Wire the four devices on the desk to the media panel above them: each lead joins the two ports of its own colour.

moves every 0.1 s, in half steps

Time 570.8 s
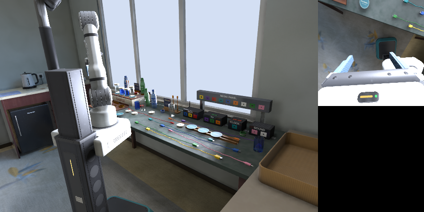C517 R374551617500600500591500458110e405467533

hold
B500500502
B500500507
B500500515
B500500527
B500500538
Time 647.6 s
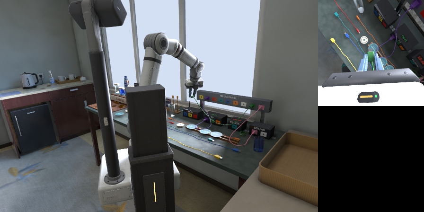C517 R551590579493593537599501517019e494501496

R582520540502540499500
R570542534502540499500
R554568526500540497500
R540588519499540498500
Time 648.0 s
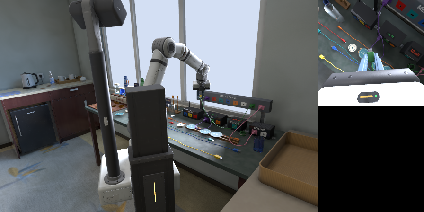C517 R566598585504593537599501489019e503506504

R532598515500540500500
R531600514502540499500
R532598515502540499500
R532598515500540500500
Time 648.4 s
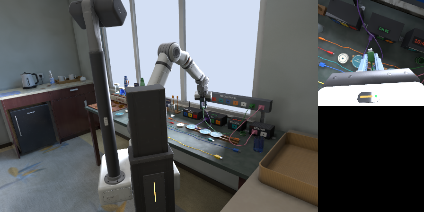C517 R573618588514593535592500461019e510513512

R532598515500540500500
R531596514500538500500
R527586512502536499500
R524576511502532499500
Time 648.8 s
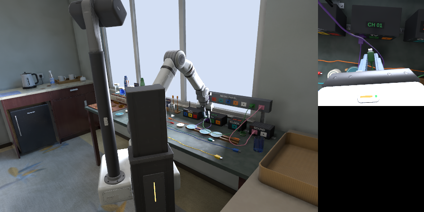C517 R579637591523593530579500438019e517523522

R516562508499524498500
R508550504500518500500
R504528502500510500500
hold
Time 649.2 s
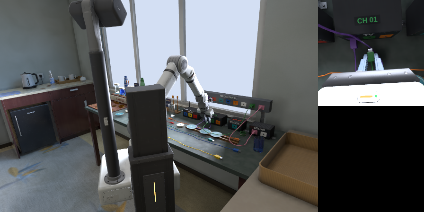C517 R581648592527593526569500428019e520529527

R500500500
hold
hold
R500498500
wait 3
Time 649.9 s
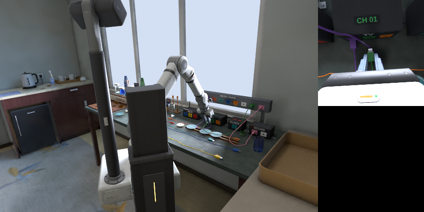C517 R581648592527593526569500428019e520529527

R488500491
R475500484
R465498479
R465500479
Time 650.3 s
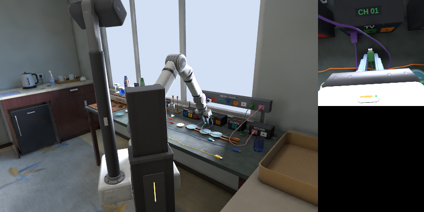C517 R576648589527593526569500428019e518527526

R470500481
R475500484
R485500491
hold
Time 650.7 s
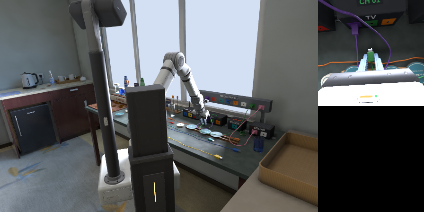C517 R572648587527593526569500428019e516524525

hold
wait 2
R507500505
R517498512
R528498516
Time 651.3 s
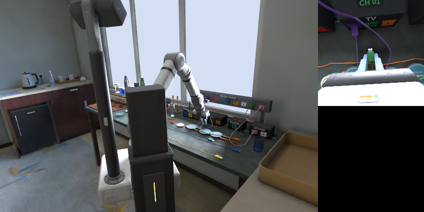C517 R573648588527593526570500428019e516525525

R533498520
R533500520
R532500521
R529500521
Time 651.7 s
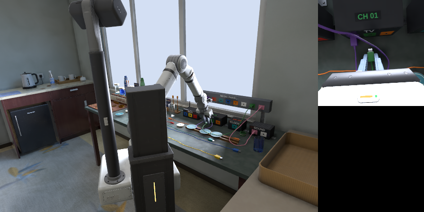C517 R580648592527593526570500428019e520528527

R525500521
R522500521
R520500520
R519498518
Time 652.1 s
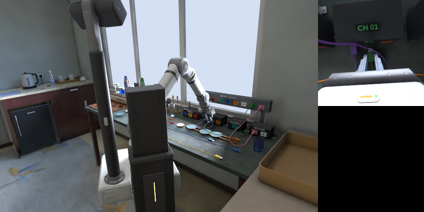C517 R585648596527593526569500428019e522532529

R515498516
R513500513
R513500513
R513500513502502499500
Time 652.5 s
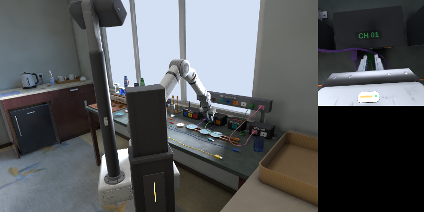C517 R588648599527593526570500428019e523535531

R514498514
R518498516503500498500
R519498518
R516498513503500495500
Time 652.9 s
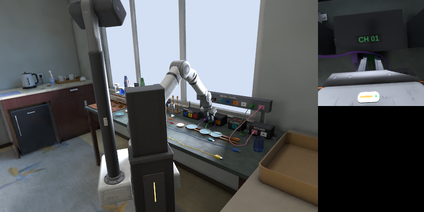C517 R589648600526593525569500428019e524536532

hold
hold
R516498513505500496500
hold
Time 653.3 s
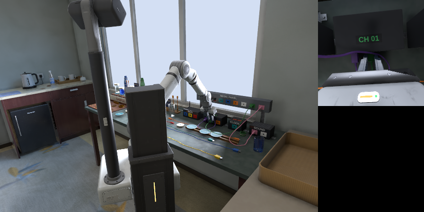C517 R589648600527593525569500428019e524536532

hold
hold
R507498505
R499500498505500496510
R498500497503500498509
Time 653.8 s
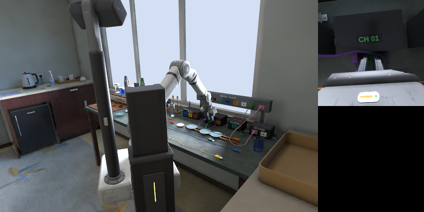C517 R589648600528592527569500428021e524535531

hold
hold
R499494498
R493472495502498499500
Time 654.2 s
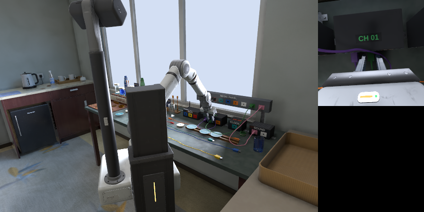C517 R589648600528592527569500428028e523535531

R488446491500492500500
R485424494500480500500
R484416500500468500494
R482416509500462500500
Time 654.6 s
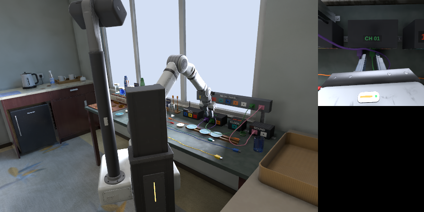C517 R586635599525592531578500437028e520527525

R474422515498460501500
R457446526498458501500
R439470535500458500500
R427492543500460500500
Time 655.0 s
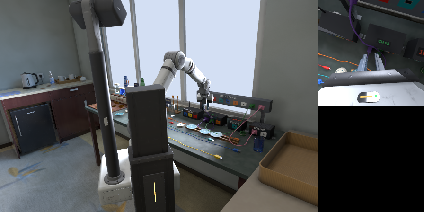C517 R578623604515592536592500462022e515522523

R422498546500460500500
R422500546498460501500
R420500548498458501500
R419500546500458500500
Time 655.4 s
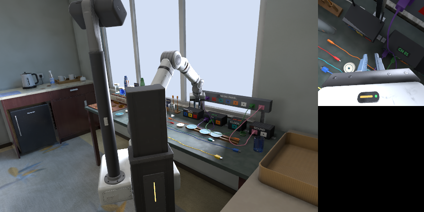C517 R562623613504593538599500489022e511522527

R419500546500460500500
R421500545500460500500
R422502546500460500500
R421502545500460500500
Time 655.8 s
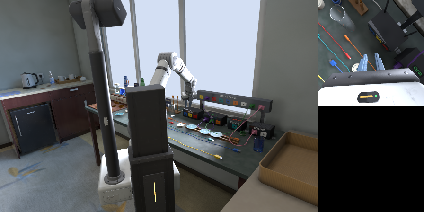C517 R546623623493593537598500518022e507524531

R421500545500460500500
R419498546500458500500
R419500546498458501500
R421500545498460501500
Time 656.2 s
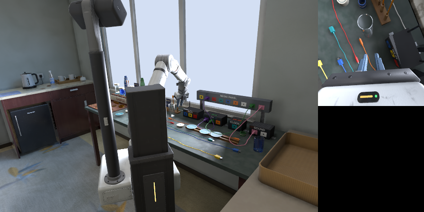C517 R530623632483593533589500545022e502528538

R423502545500460500500
R428514541501462502500
R439532535501468502500
R463558521500482500500
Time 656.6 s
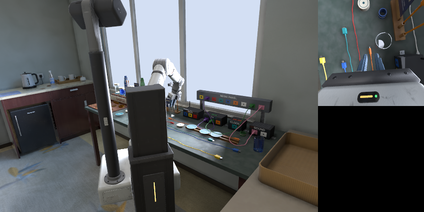C517 R515626641475593528574500567022e499534545

R486576508500492500500
R497574500
R499558498
R499532498
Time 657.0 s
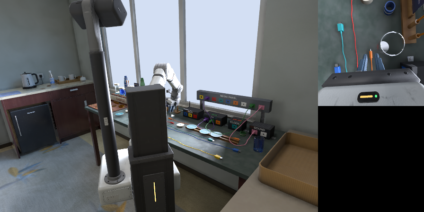C517 R513640642474593526572501569022e499541550

hold
hold
hold
hold
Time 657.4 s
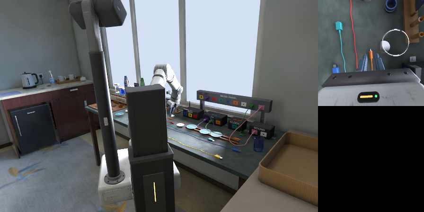C517 R513641642474593527572500569022e499541550

hold
hold
R499520498500502500500
R497540500
R496552498
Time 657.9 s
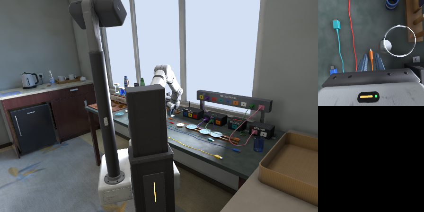C517 R513646642474593527573500569022e500543551

R497548500
R499538498
R500528500
R500514500
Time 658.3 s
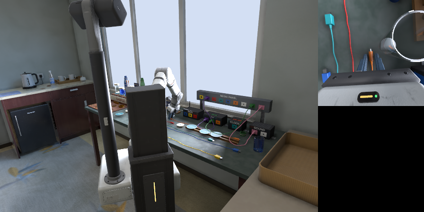C517 R513654641474593527573501569022e500547554

hold
hold
R499500498500500500478
hold
hold
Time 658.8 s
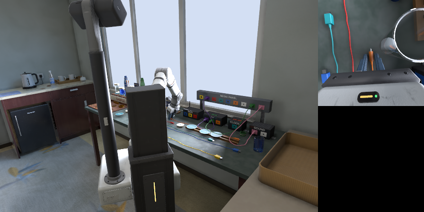C517 R512654641474593527573501569018e500547554

R500498500
hold
hold
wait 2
R500474500
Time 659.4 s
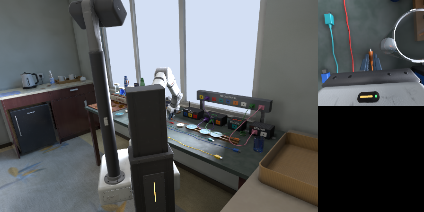C517 R512654641474593527573501569011e500547554

R500448500
R500418500
R500406500
R500396500
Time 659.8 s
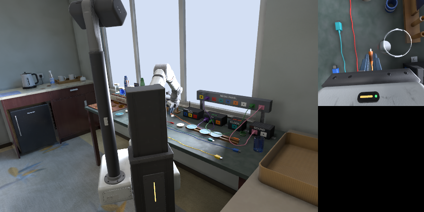C517 R513640642474593527573500569011e499540550

R500394500
R500394500
R500394500
R500394500
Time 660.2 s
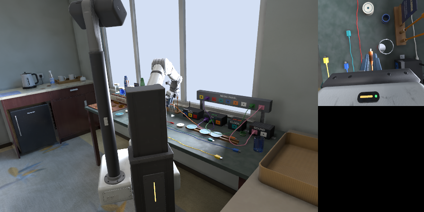C517 R513618642474593527573500569011e497532544

R500394500
R500396500
R500396500
R500396500502500499500
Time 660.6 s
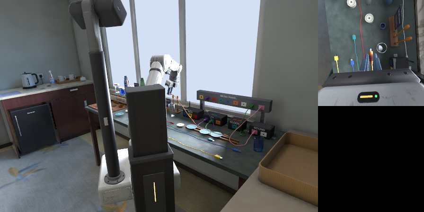C517 R513597642474593527573500569011e495527540

R501394502506500498500
R500394500512502496500
R500394500516504495500
R497392502522508493500
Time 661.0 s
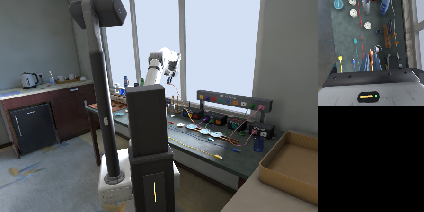C517 R513576642477591534574494567011e493521535

R495392504525512493500
R494396505528518493500
R495400507528522496500
R493406508526526497500
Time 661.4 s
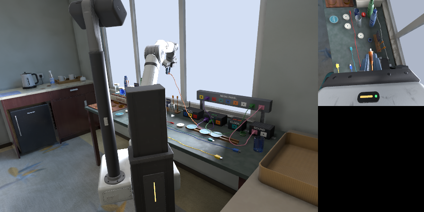C517 R512555643486584552580479556011e489513525

R493412508524526501500
R492416509525526503500
R492416509524524504500
R492416509523524507500
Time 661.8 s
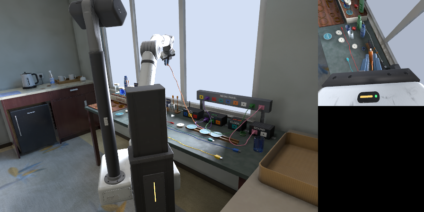C517 R510537645496574567589472536011e484508518

R493416508522526508500
R493416508521526511500
R492416509521524514500
R493416508518526516500
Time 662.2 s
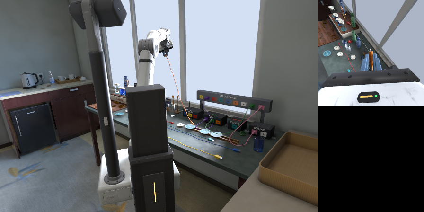C517 R509520646504563577595475516011e482505514

R495420507516526518500
R492422506516526520500
R494424505516528520500
R497432500513530523500
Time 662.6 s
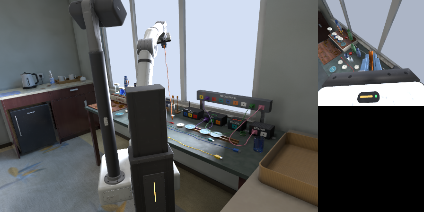C517 R507504648511555583599487495011e480506515

R501442492509530524500
R505456481506530523500
R510466474506532523500
R511476466506532523500
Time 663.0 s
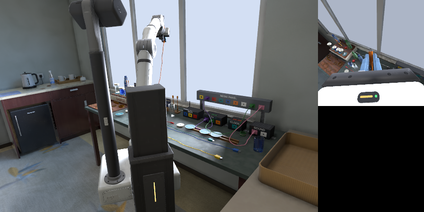C517 R508495645520553582596504473011e479506515

R513482459506532523500
R517492454506532523500
R517496451507532522500
R519500450507532522500
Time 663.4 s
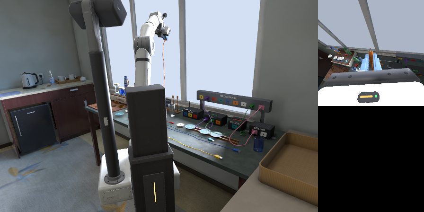C517 R511492636530553579586521453011e477502507

R519500450506532521500
R520500448506532521500
R518500448506530521500
R517498451508528519500
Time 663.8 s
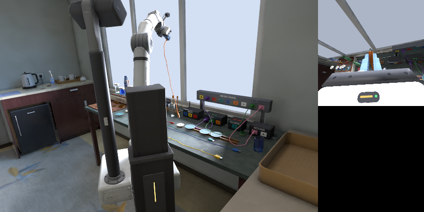C517 R515493625539554574570536438011e475499499

R517500456508526517500
R513500464506522513500
R511500471503516510500
R505500483502510506500
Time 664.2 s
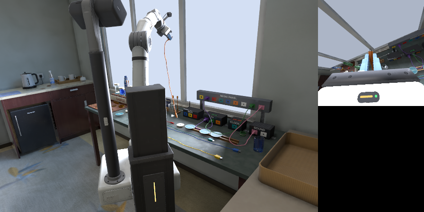C517 R518492618545555570555545430011e474497493

R502500493
hold
hold
hold
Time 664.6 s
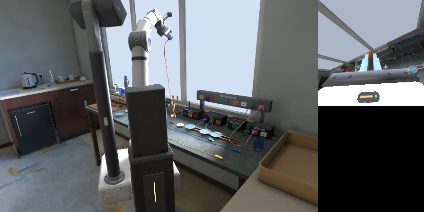C517 R518492617546555570553546429011e474497492

hold
hold
R506500488502506506500
R512500473506514511500
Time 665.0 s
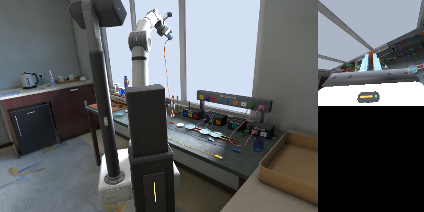C517 R518493616546556569552547428011e474497492

R517498456508522514500
R518498448510526515500
R518500445510530515500
R519502444510530515500
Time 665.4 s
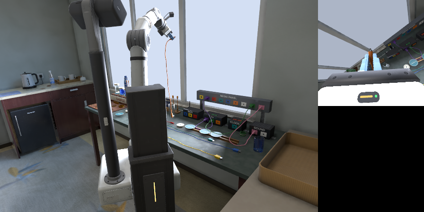C517 R522493607552556565534556424011e473496485

R519504444510528515500
R521508443510528515500
R521514443511528514500
R519524444510526513500
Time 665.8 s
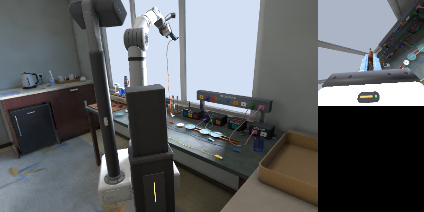C517 R526494595558557558512564424011e471495477

R517550454506522511500
R516576465499514508500
R525594483488504504500
R538598493477496500500
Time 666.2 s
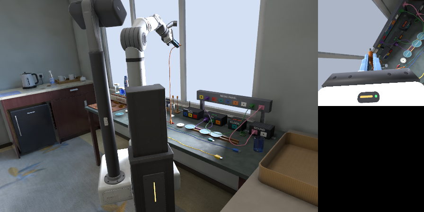C517 R529508587560560552501565424011e470495470

R554596501470490498500
R564588503469486496500
R571582500469484496500
R575576502469484496500
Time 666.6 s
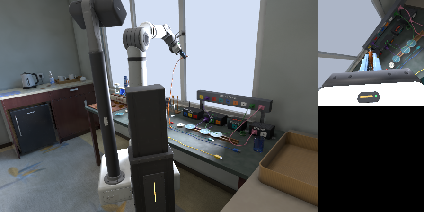C517 R541526587557569544509547412011e472495477

R577576501470482498500
R578576502470480498500
R577576501472480499500
R577576501473480501500
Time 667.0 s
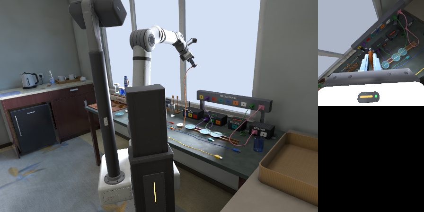C517 R557542587553577536522528407011e479497487

R575576502474480503500
R577576501475480504500
R577574501477482506500
R575576502478482505500
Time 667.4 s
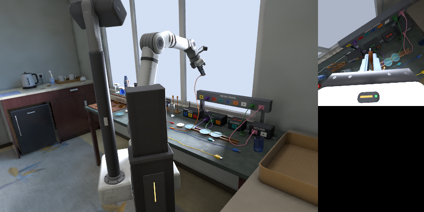C517 R573557588545585528534513407011e490500497

R574576500481482505500
R574576500482480506500
R576574499485482507500
R577574501488482507500
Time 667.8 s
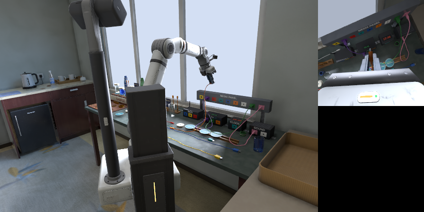C517 R588573588538590523546503411011e503507507

R575574502491482507500
R575576502492482506500
R574576500494484505500
R574574500496484501500
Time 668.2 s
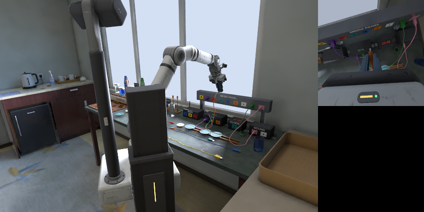C517 R603588588530593521557500418011e517518514

R574574500500482500500
R574574500502482499500
R566570499502484499500
R554564501499488498500
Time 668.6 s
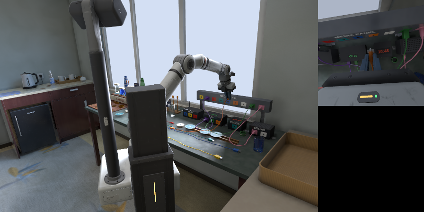C517 R618603588527593525566500425011e529529518

R536556500500492500500
R518548501
R506528498
hold
